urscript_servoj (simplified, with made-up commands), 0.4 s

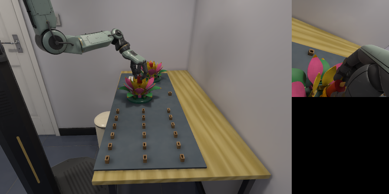R joints -8 -2 96 -40 -83 77, 515 -71 151, 3 -7 -100, 38 -92 8, 22, tips 19 34 149, 31 76 150, 8 75 150, -13 51 68. Torso joints 840. Base. Camera -52 -815 509, 56 68 -47, 77 -64 0
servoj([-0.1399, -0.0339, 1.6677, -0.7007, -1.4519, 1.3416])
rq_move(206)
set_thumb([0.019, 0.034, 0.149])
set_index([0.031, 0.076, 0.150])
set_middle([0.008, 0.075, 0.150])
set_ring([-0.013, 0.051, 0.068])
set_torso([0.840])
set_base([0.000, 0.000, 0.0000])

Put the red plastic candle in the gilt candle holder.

servoj([-0.1397, -0.0347, 1.6404, -0.7039, -1.4287, 1.3610])
rq_move(238)
set_thumb([0.020, 0.042, 0.147])
set_index([0.030, 0.071, 0.149])
set_middle([0.008, 0.073, 0.149])
set_ring([-0.013, 0.052, 0.067])
set_base([0.000, 0.000, 0.0004])
